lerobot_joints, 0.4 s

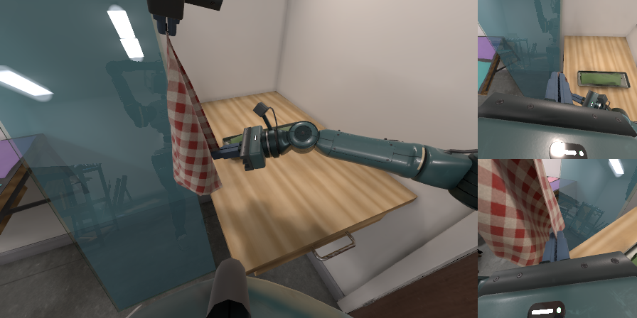R joints 75 40 -85 103 127 -24 -54, 476 39 945, 14 94 -30, 99 -14 1, 2. L joints 152 18 -105 106 96 -94 85, 431 84 1219, 73 31 -60, 24 -95 -20, 2. Torso joints 316. Base. Head -2 42. Camera 113 -3 1250, 74 -3 -67, -4 -100 0
{"right_j1.pos": 74.5, "right_j2.pos": 40.2, "right_j3.pos": -85.2, "right_j4.pos": 102.9, "right_j5.pos": 127.2, "right_j6.pos": -24.3, "right_j7.pos": -53.7, "right_grip.pos": 2, "left_j1.pos": 151.8, "left_j2.pos": 18.3, "left_j3.pos": -105.0, "left_j4.pos": 105.5, "left_j5.pos": 95.9, "left_j6.pos": -94.4, "left_j7.pos": 84.7, "left_grip.pos": 2, "t1.pos": 315.6, "forward.pos": 0.0, "left.pos": 0.0, "turn_left.pos": 0.0, "pan.pos": -2.1, "tilt.pos": 41.9}

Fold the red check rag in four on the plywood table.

{"right_j1.pos": 79.2, "right_j2.pos": 45.2, "right_j3.pos": -84.6, "right_j4.pos": 103.3, "right_j5.pos": 129.5, "right_j6.pos": -36.8, "right_j7.pos": -56.3, "right_grip.pos": 3, "left_j1.pos": 150.7, "left_j2.pos": 25.2, "left_j3.pos": -101.2, "left_j4.pos": 113.2, "left_j5.pos": 95.5, "left_j6.pos": -88.7, "left_j7.pos": 80.1, "left_grip.pos": 3, "t1.pos": 316.8, "forward.pos": 0.0, "left.pos": 0.0, "turn_left.pos": 0.0, "pan.pos": -2.1, "tilt.pos": 41.9}
